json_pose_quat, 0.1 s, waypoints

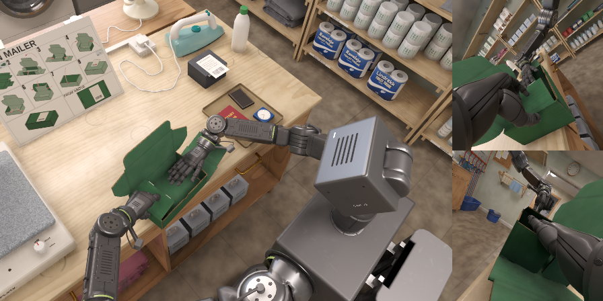R 498 -27 869, -20 45 -87, 6 89 45, 26, tips 48 86 63, 22 120 82, 3 129 86, -15 122 82, -33 104 71. L 488 148 940, 7 -37 -93, -18 91 -37, 26, tips 12 -13 104, 12 -66 105, 5 -37 62, -9 -34 55, -18 -33 50. Base. Camera 80 405 1945, 32 -46 -83, -74 -66 9
{"right": {"position": [0.498, -0.027, 0.869], "rotation": [0.105, -0.005, -0.967, -0.232], "gripper": 0.026, "thumb": [0.048, 0.086, 0.063], "index": [0.022, 0.120, 0.082], "middle": [0.003, 0.129, 0.086], "ring": [-0.015, 0.122, 0.082], "little": [-0.033, 0.104, 0.071]}, "left": {"position": [0.488, 0.148, 0.940], "rotation": [0.018, -0.094, 0.977, -0.190], "gripper": 0.026, "thumb": [0.012, -0.013, 0.104], "index": [0.012, -0.066, 0.105], "middle": [0.005, -0.037, 0.062], "ring": [-0.009, -0.034, 0.055], "little": [-0.018, -0.033, 0.050]}, "base": [0.000, 0.000, 0.000]}

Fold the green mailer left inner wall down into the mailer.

{"right": {"position": [0.496, -0.027, 0.862], "rotation": [0.108, -0.006, -0.966, -0.236], "gripper": 0.027, "thumb": [0.050, 0.085, 0.063]}, "left": {"position": [0.490, 0.143, 0.924], "rotation": [0.005, -0.072, 0.994, -0.079], "gripper": 0.028, "thumb": [0.013, -0.013, 0.104], "index": [0.012, -0.069, 0.106], "ring": [-0.009, -0.035, 0.054], "little": [-0.017, -0.033, 0.050]}, "base": [0.000, 0.000, -0.001]}
